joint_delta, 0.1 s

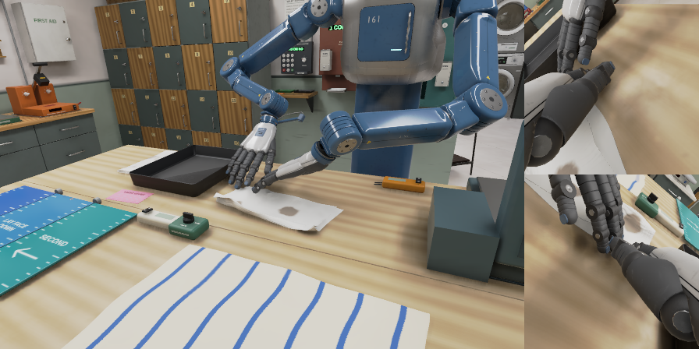R joints 6 62 -43 127 12 -63 67, 529 -324 -14, 0 0 -100, 100 -6 0, 44, tips 78 147 106, 39 209 132, 6 217 144, -25 205 138, -56 174 121. L joints 45 7 -57 69 73 -73 -63, 679 -134 -17, -1 -1 -100, 26 97 -2, 42, tips 79 -148 105, 38 -204 137, 6 -218 144, -25 -205 138, -57 -174 121. Torso joints 519. Camera 1476 151 417, -83 -42 -37, -44 90 -4

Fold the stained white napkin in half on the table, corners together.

R496502500504499498503499t500500500i500500500m499500500r500500500l500500500 L502499498500496499503499t499500500i500501500m500502504l500500500
